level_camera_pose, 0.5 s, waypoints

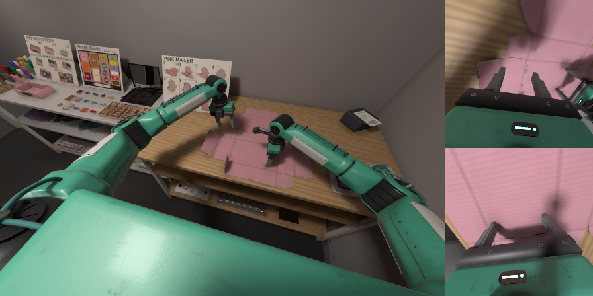R 230 624 442, 0 100 0, 26 0 97, 99. L 20 537 578, 22 97 -6, 94 -23 -26, 59. Base. Camera 639, 0 78 62, 100 0 0
R557656360500600500526500597099 L505634394522597494594477474059 B500500500

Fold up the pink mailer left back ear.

R558660360500600499526501597099 L508651403508600498596491473059
